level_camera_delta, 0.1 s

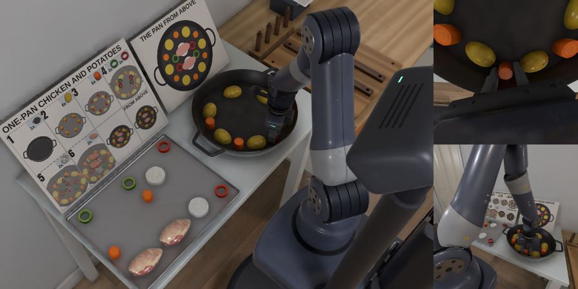R 185 1187 844, -1 100 0, 32 0 95, 35. Base. Camera 2072, 1 83 56, 100 -1 0

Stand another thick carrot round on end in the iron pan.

R500500498500500500508 B500500500
